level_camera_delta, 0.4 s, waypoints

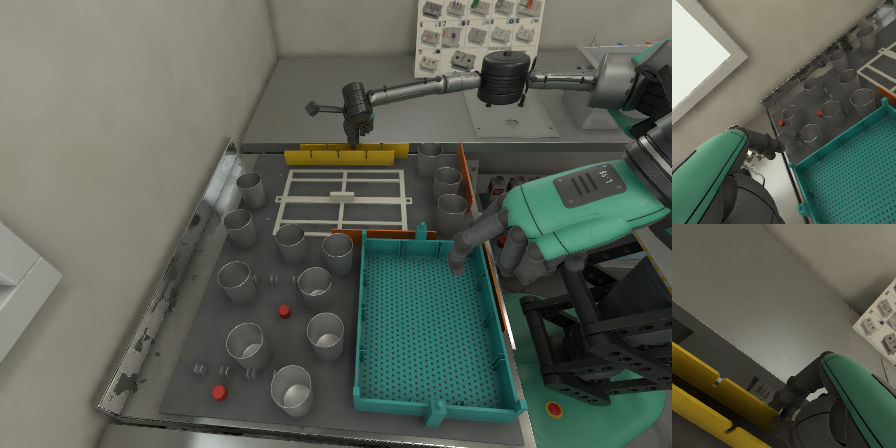R 10 571 805, 0 100 5, 7 -5 100, 0, tips 15 39 124, 24 52 126, 7 53 124, -10 40 64, -21 39 58. L 170 312 216, 0 100 0, 100 0 -8, 96, tips 15 12 123, 23 -106 124, 6 -106 125, -10 -40 66, -21 -39 60. Base. Camera 624, -5 74 67, 100 7 0

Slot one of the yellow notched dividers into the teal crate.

R500480504500500500500t502517493i498491496m499493497r500500496l501500497 L500500498t500500500i499500500m500500500r500500500l501501501 B500500500
